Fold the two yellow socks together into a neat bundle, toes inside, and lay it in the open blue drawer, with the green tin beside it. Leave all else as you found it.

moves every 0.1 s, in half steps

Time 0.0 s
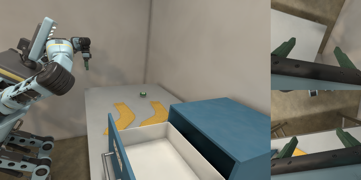C522 R402575441500600500461500592110e430543373 L400575549501600500461500592110e332545578

hold
R500496500e505506504 L500496500
R500488500e512512516 L500486500e509510505
R498476499e517512521 L498474499e517512507
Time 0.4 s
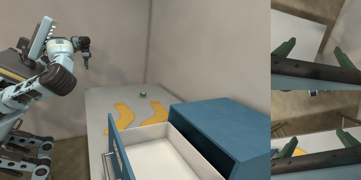C522 R402572441500600500461500592110e432544374 L400573549501600500461500592110e333546578

R498466499e514502525 L500466500e515500504
R500456500e510492524 L500456500501500498500e513486499
R500448500501500498500e507486525 L498448499e516482496
R500448500e504480522 L498446499e514476496
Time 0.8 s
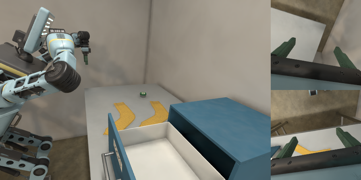C522 R402562441501600501461499592110e434543379 L399562549502600500461501592110e336544578

R500454500e499472512 L500452500e506466493
R500462500e496470505 L502462501e502464494
R500464500e496468501 L500466500e499464496
R500464500e494464498 L500464500e499464496
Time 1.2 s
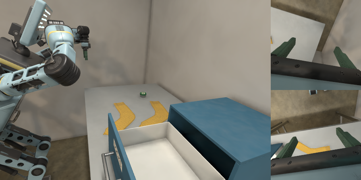C522 R402553441501600501461500592110e433537381 L399553549502600500461501592110e337537577

R500464500e495464496 L500464500e499464496
R501464498e495464496 L500464500e497462495
R501466498e495464496 L500464500e497462495
R500462500e494462498 L501462498e499462496
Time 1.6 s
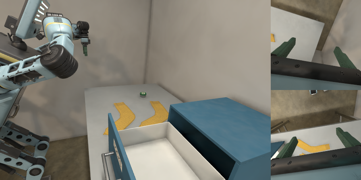C522 R402546441501600501461500592110e432529380 L399546549502600500461501592110e337528576

R500460500e492458498 L500460500e499460496
R500456500e493456496 L500456500e497458495
R500458500e493456496 L500458500e497458495
R500456500e490454497 L500456500e498454493
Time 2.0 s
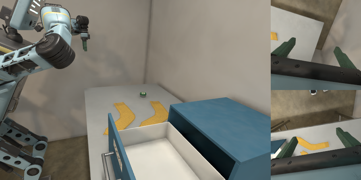C522 R402537441501600501461500592110e431520379 L399537549502600500461501592110e336519575

R500462500e493460496 L500462500e497460495
R500466500e493462496 L500466500e497462495
R502472501e491464493 L502472501e493462496
R502482501499500502500e493476494 L502484501e497472497
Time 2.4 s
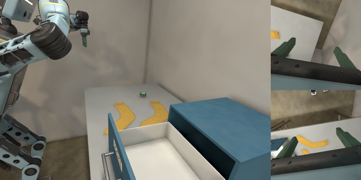C522 R402529441501600501461500592110e429511378 L400529549502600500461501592110e335510574

R502496501 L502498501499500502500
L502502501
hold
hold
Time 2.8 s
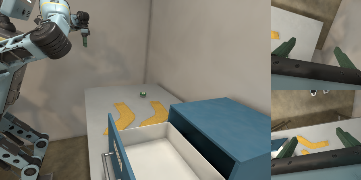C522 R402529441500600500461499592110e429510378 L400529549501600500461501592110e335510574

L498496499
hold
B505501494
B514504482
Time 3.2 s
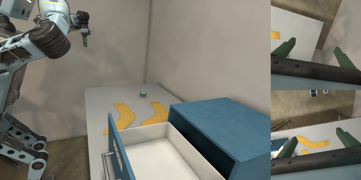C522 R403528441500600501462499592110e429510377 L402529549501600500462501592110e337510574

B525507468
B536509456
B545511446
B552513437
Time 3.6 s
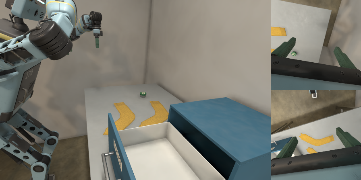C522 R416529438500600501475499597110e432510372 L430529545501600500475501597110e365510579

B558513430
B561513426
B560513426
B560513426
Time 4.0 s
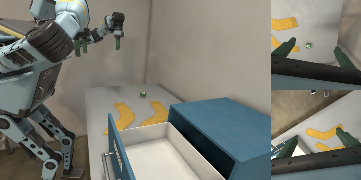C522 R436529430500600501497499600110e437510362 L474529531501600499497501600110e416510578

B557513430
B551512437
B544511446
B535509457
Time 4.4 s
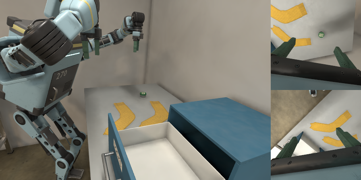C522 R451529420500600501515499599110e439510352 L507529512500600499515501599110e460509568

B525506468
B514503481
hold
hold
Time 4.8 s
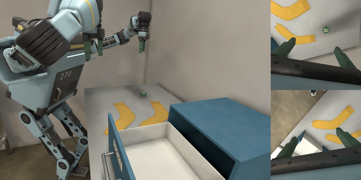C522 R454529416500600501520499598110e439510349 L514529506500600499520500598110e474509563

hold
hold
hold
hold
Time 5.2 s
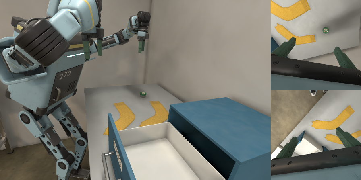C522 R454529416500600501520499598110e439510349 L513529506501600499520501598110e474509563

hold
hold
R518518501500504500495e493494494 L511524497500496500493e498496501
R539538503500510500486e488488492 L527550493500492500482e498494501
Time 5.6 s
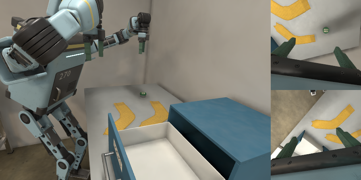C522 R456531417500600500522500598103e439510348 L515533506501600500518500598104e474509563

R558556502500514500500e487484494 L538574490500488500500e498496501
R570564503500518500491e492484500 L544586490500486500484e508510494
R576572503500520500500e509502507 L548594491500484500500e517528484
R576574505501520498491 L549596489500484500489
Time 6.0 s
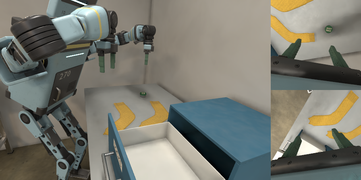C522 R471545418500600500535500594081e438508349 L525551504500600500507500600074e475512562

R576574505501518498500 L549594487500486500500
R576574505500518500491 L549594489500484500488
R576572505500520500500 L547592488500484500500
R576574505501520498491 L547594488500484500489
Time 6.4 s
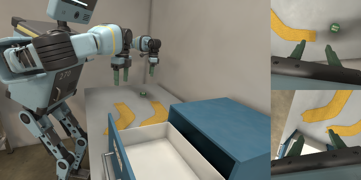C522 R487561419499600500548500588063e445516353 L535572501499600500495500600050e480521556

R576574505501518498500 L549594487501486498500
R574574504498518499492e526530532 L547596488501486498492
R574572504498520499500 L541596489500486500500
R576572505501520498491 L534600491500488500500e511544462
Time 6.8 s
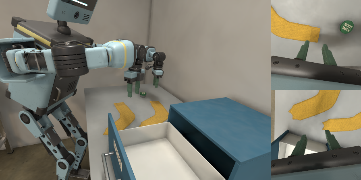C522 R504577420499600500560500580046e451523361 L545593499499600500485500599038e484531547

R576574505501520498500 L523602494e506544471
R571574506500518500494 L511598497499498498500
R565578506500516500500 L504582501
R555588505501514498500 L499560502
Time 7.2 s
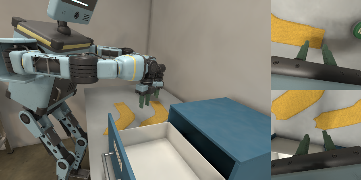C522 R519594421499600500570501571038e457532372 L547612498500600500483500599038e486541542

R534596504501510498500 L498530499
R514596502
R504580501
R499558502 L500500500
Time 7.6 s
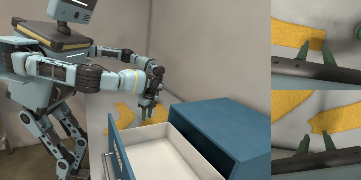C522 R522612421500600500572500569038e458543378 L547614498500600500483500599038e485543542

R499532502
hold
hold
hold
R505516505 L502510501500498500500
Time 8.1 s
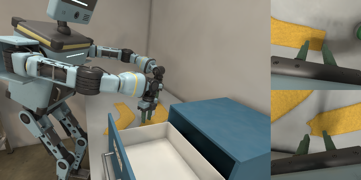C522 R522615421500600500572500569038e458545379 L547615498500600500483500599038e485543542

R509534511 L506522502500496500500
R507542512500498500500 L505532504
R506540510 L503534503500498500500
R503540505 L499536502
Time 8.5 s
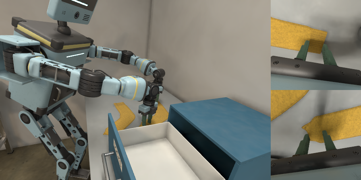C522 R523623423500600501572500570038e459550384 L548621499500600500481500598038e485546540

R502534501498500499485 L501532498500500500485
R502520501 L501520498
R500516500499500502490 L501508496500500500476
R501516498499500504490 L503506497
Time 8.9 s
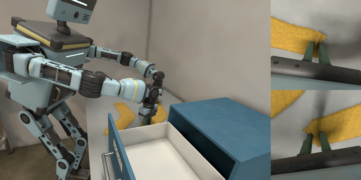C522 R524625424501600501572499570025e459552386 L548625498500600500481500598009e485549538

R502516501499500502490 L504506495
R503516503498500501490 L504504495500500500495
R500516500498500501493 L502504494
R502516501499500502493 L502506494
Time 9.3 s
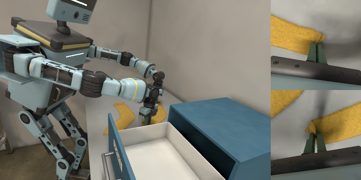C522 R525625425501600501571499570004e459552388 L548625498501600500481500598004e485549537

R501512498499500504495 L502500494
R497490497 L495480495
R493464494 L490454493
R490432493 L483426495
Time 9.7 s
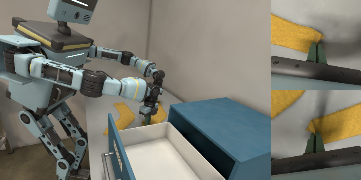C522 R525624425500600500571500570003e459550386 L547622497500600500481500598004e486546539

R483416493 L477416493
R479414492500500500500 L469416491499498502500
R476422489500498500500 L462422489501496502500
R467436484500494500500 L446436485502494501500e493458531
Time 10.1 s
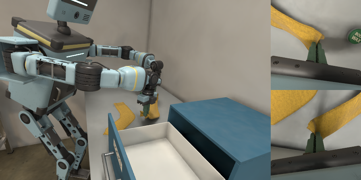C522 R521606423500600500571500570003e458540376 L542604495500600500480500598004e485536547

R456452479500490500500 L431452480500490500500e490464535
R449472475499486502500 L417472477499486502500
R445488474499484502500 L412488475499486502500
R443500473501484502500e472490444 L408500472500484500500
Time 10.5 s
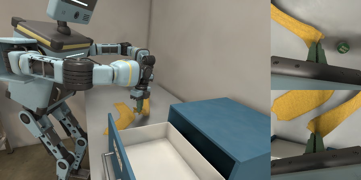C522 R510597418500600500564500577003e453536364 L524595490500600500471500596004e482531554

R442502471502484501500 L408502472500484500500
R442504471499484502500 L406504473499484502500
R445504474499484502500 L412502475499484502500
R452502478499486502500 L425502479499486502500
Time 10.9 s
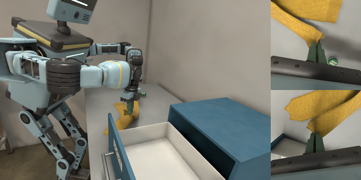C522 R497598411500600500554500584003e447534353 L504596484501600500460500591004e481530557

R463502483500490500500 L443502482499490502500e502494494
R482502491 L467502491
R495502496 L490502497502498501500
hold
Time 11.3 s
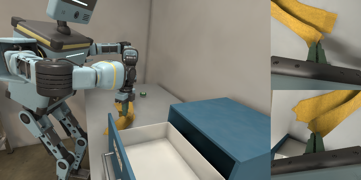C522 R492598409500600500551500586003e444534349 L496596481500600500455500590004e481530556

hold
hold
hold
hold
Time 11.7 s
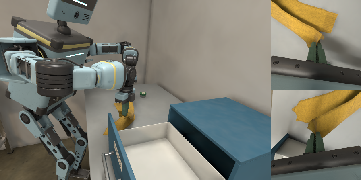C522 R492598409500600500551500586003e444534349 L496596481500600500455500589004e481530556

L500500500
hold
hold
hold
